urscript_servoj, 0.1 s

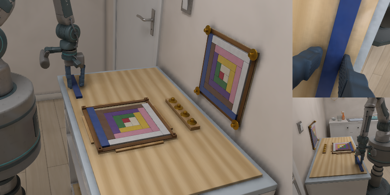R joints -36 35 134 0 10 -53, 334 222 824, 0 0 -100, -100 0 0, 33. Torso joints 200. Base. Camera 172 -997 1446, 35 80 -49, 93 -37 6
servoj([-0.6322, 0.6180, 2.3399, -0.0062, 0.1832, -0.9276])
rq_move(161)
set_torso([0.200])
set_base([0.000, 0.000, 0.0000])

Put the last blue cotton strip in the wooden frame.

servoj([-0.6332, 0.6200, 2.3383, -0.0102, 0.1839, -0.9226])
rq_move(191)
set_base([0.000, 0.000, -0.0001])
